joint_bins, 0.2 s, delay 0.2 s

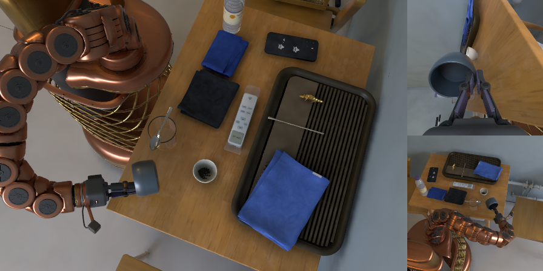R joints 56 15 30 17 21 33 -53, 327 -419 57, 83 51 -24, -5 -35 -94, 5. Torso joints 376. Camera 563 -518 999, -12 30 -94, 93 36 -1

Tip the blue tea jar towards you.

133 123 119 132 118 120 137 1 128
